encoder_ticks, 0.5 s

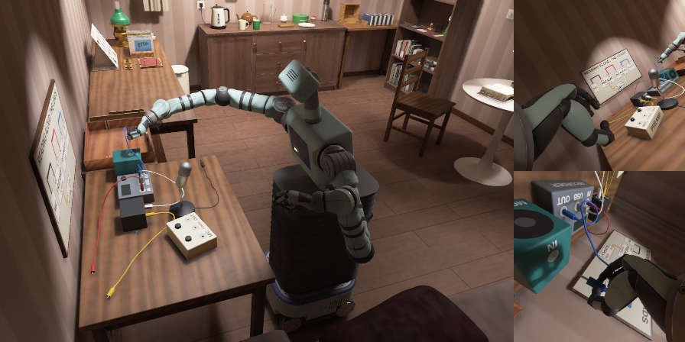R joints 95 63 -85 51 -20 28 28, 810 -339 201, 92 -15 -37, 16 99 0, 1, tips 15 29 90, 16 47 91, 5 38 53. L joints 11 45 63 132 127 -99 37, 380 381 263, 47 -46 -76, -79 17 -59, 15, tips 14 -20 91, 14 -59 92, 5 -37 62. Torso joints 153. Base. Camera 772 1216 998, -29 -78 -55, -94 33 4
3125,2770,1081,2632,1815,2361,2361,1,15,29,90,16,47,91,5,38,53,2168,2562,2766,3554,3494,917,2473,15,14,-20,91,14,-59,92,5,-37,62,153,0,0,2048

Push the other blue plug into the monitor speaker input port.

3057,2733,1138,2607,1833,2346,2299,0,17,37,86,18,39,86,5,38,52,2168,2562,2767,3554,3494,917,2473,15,13,-19,91,14,-59,92,5,-37,62,153,0,0,2048
